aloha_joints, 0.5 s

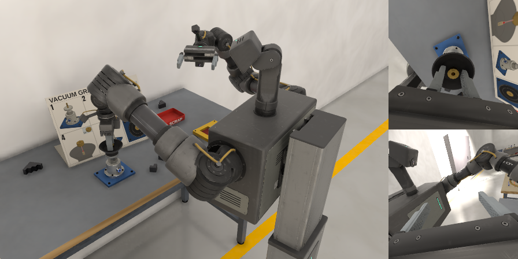R joints 73 34 -25 114 -55 50 -84, 373 -94 464, -47 88 -7, 88 47 -2, 110. L joints 118 4 -134 75 -56 37 -156, 619 127 149, 0 0 -100, 68 -74 0, 35. Torso joints 710. Base. Camera -357 896 968, 51 -68 -53, -80 -60 0
[2.058, 0.063, -2.335, 1.303, -0.976, 0.651, -2.721, 0.32, 1.282, 0.599, -0.429, 1.986, -0.967, 0.880, -1.461, 1.00, 0.710, 0.000, 0.000, 0.000]

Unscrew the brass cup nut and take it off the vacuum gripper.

[2.060, 0.061, -2.340, 1.302, -0.972, 0.654, -2.737, 0.12, 1.282, 0.599, -0.428, 1.987, -0.967, 0.880, -1.461, 1.00, 0.710, 0.000, 0.000, 0.000]
